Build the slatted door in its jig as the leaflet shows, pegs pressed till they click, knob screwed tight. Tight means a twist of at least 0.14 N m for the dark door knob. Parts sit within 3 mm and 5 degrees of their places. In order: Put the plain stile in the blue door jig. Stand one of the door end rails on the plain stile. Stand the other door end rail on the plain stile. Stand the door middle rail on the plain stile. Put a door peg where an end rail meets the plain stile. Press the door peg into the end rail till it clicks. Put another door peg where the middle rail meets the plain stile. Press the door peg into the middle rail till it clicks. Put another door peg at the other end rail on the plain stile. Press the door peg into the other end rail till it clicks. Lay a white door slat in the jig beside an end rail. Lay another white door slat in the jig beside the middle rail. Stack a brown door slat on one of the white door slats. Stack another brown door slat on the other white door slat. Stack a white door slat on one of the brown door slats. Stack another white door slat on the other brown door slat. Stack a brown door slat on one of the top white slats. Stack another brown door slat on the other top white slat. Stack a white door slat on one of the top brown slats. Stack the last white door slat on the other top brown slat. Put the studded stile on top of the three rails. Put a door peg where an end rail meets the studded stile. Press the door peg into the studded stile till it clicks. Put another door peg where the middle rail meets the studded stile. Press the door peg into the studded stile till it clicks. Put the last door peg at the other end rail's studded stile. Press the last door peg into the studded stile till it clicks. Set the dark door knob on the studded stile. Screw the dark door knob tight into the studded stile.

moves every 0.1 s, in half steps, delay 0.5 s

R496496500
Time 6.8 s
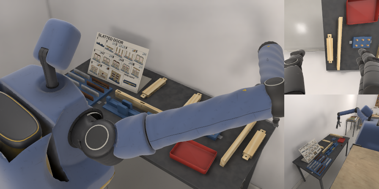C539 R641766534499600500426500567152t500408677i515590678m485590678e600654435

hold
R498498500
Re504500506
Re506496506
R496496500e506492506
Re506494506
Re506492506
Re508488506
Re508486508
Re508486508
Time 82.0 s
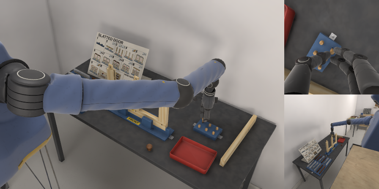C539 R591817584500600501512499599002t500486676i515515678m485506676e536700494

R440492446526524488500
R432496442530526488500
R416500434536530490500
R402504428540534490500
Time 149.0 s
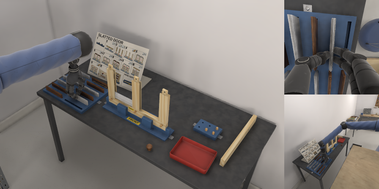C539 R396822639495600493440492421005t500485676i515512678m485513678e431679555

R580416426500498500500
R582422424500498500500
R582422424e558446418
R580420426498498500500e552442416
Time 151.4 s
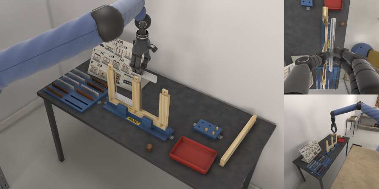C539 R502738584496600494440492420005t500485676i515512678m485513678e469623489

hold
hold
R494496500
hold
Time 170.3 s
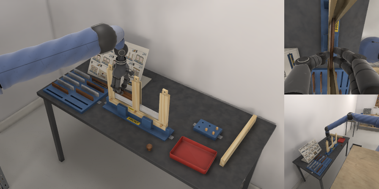C539 R469795615496600493439492421005t500485676i515512678m485513678e459657524

Rt500499500i500501500m500501500
Rt500498500i500502500m500502500
Rt500497500i500503500m500503500
Rt500497500i500504500m500504500
Ri500503500m500503500
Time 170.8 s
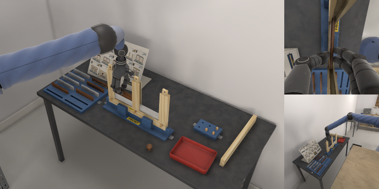C539 R469795615496600493439492421005t500485676i515513678m485513678e459657524

Ri500503500
R496492498t500499500m500501500
R496472498m500501500
R494450496t500499500i500501500
R484442480
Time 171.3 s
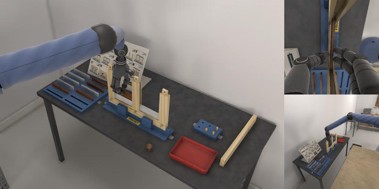C539 R469795615496600493439492421014t500481676i515517678m485517678e459657524

R468450460
R448466434
R432480418e530482438
R430492426e524488448
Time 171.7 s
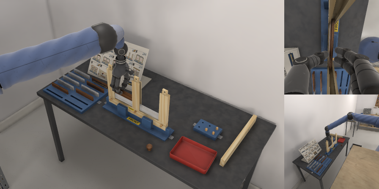C539 R469791615496600493439492421016t500480676i515518678m485518678e460654523

R428500450
R412516490
R396532526
R390538560498498502500e462534582
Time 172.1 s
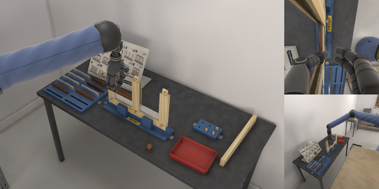C539 R460783603497600494439493421017t500480676i515519678m485519678e466647510

R396538580e452536594
R408536594500498502500e442538602
R418536600
R424536606
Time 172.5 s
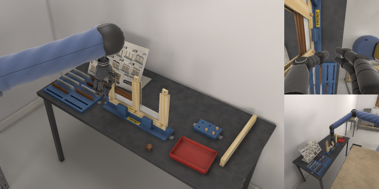C539 R445785598497600494439493421017t500480676i515519678m485519678e468647508

R426540606
R428540608502500500500
R432540606
R442546586e414552576
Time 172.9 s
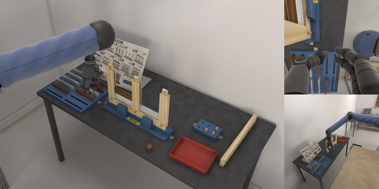C539 R426794615496600492440491421017t500480676i515519678m485519678e458654527

R458550564e428548556
R478546534e454542532
R492532512
R500518498
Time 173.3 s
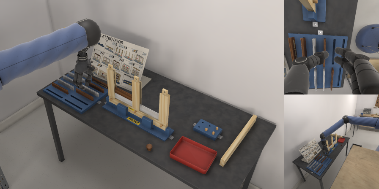C539 R409804640495600492440490421017t500480676i515519678m485519678e436666552

hold
R498498500502500500500
hold
R498500500
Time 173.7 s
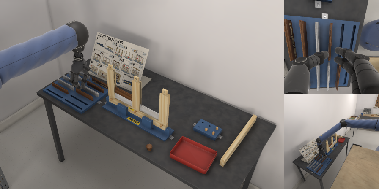C539 R403813649495600492440490421017t500480676i515519678m485519678e426673560

R496514502
R496530504
R494540502
R498542500
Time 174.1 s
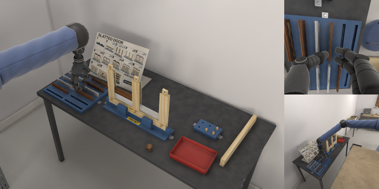C539 R403815649495600493440491421017t500480676i515519678m485519678e426675560

R498534500
R498522500t500504500i500495500m500496500
R496510500t500505500i500494500m500495500
Rm500495500
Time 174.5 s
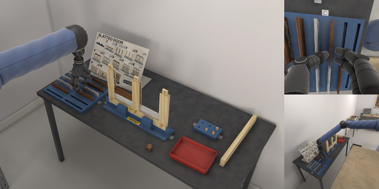C539 R403820650495600493440491421017t500480676i515519678m485519678e424679561

Rt500505500i500494500m500495500
Rt500499500i500499500m500495500
Rt500502499i500497499m500498499
Rt500508497i500493497m500495498
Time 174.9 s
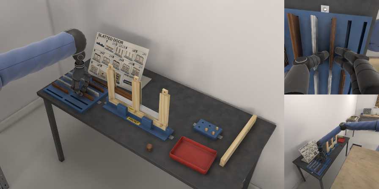C539 R403826650495600493440491421011t500482676i515516678m485516678e422683562

Rt500514494i500490496m500492496
Rt500515493i500489495m500490495
Rt500515493i500488495m500489495
Rt500514494
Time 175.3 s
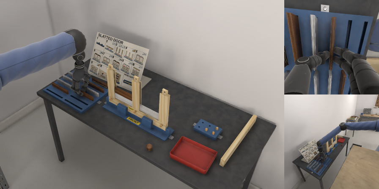C539 R403826650495600493440491421008t500483677i515513679m485513679e422683562

hold
hold
R498470498
R498440498
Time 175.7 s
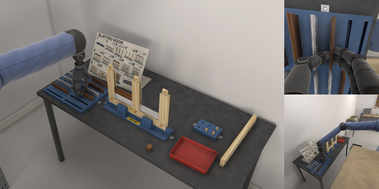C539 R403826650495600493440491421005t500485676i515512678m485513678e422683562

R500410496
R504402484e528438484
R522396460e550428464
R540402432500498502500
R556412412500496500500
R560424402
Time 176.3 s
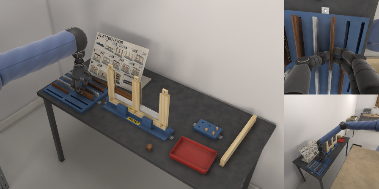C539 R403818650495600494440492420005t500485676i515512678m485513678e426676560

R560426400498496500500e572440414
R564426400e566440412
R566424404498498500500
R570422408498498500500
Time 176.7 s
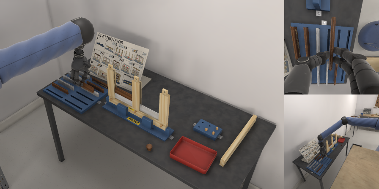C539 R407800642495600494440493420005t500485676i515512678m485513678e436664552

R576424414498498500500
R582424422
R592426432498500498500e532454418
R602430442e524458428
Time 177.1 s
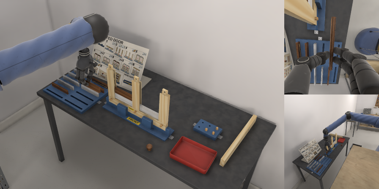C539 R422783620496600495442494419004t500485676i515512678m485513678e456647528

R612434452498502500500e518464438
R616438460
R618440468496502500500
R618438472
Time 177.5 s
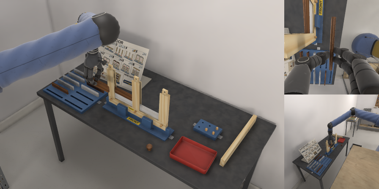C539 R439768603496600496443494418004t500485676i515512678m485513678e466637507

R616434472498504498500
R614434470498504498500e498474486
R610442470e494476496
R602452474498502498500
